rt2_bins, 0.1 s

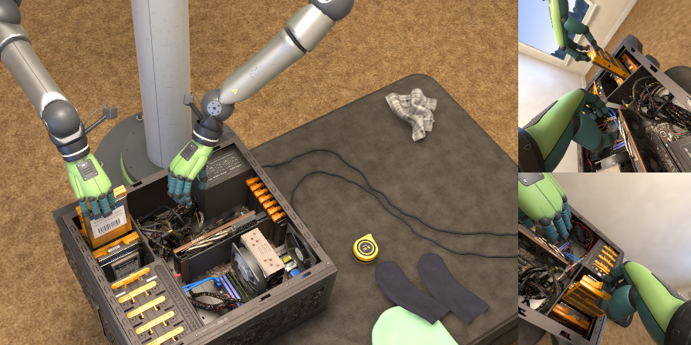R 606 -102 764, 0 1 -100, 85 53 1, 16, tips 15 33 123, 20 65 125, 5 65 125, -13 65 122, -29 61 108. L 556 92 737, 24 18 -95, -57 82 1, 40, tips 15 -19 124, 21 -74 125, 4 -74 125, -12 -75 122, -27 -77 109. Camera 1533 134 2211, -57 6 -82, 3 100 5

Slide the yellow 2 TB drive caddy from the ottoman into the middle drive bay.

0 128 128 125 128 128 128 252 129 128 128 128 128 128 128 128 128 128 128 128 128 128 128 128 128 128 128 128 128 149 128 128 128 128 128 128 128 128 128 128 128 128 128 128 128
